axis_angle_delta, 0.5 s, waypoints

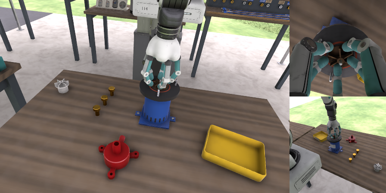R 538 76 162, -3 -5 -100, 48 88 -5, 39, tips 0 -27 146, 26 -9 146, 17 22 146, -16 22 146, -26 -8 147. Base. Camera 1047 107 475, -79 -11 -60, -19 98 7

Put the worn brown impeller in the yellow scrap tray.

position: 0.0 0.0 -0.1; gripper: 2.9; thumb: 0.0 0.6 0.0; index: -0.6 0.2 0.0; middle: -0.3 -0.3 0.0; ring: 0.3 -0.3 0.0; little: 0.7 0.2 0.0
base: 0.0 0.0 0.0
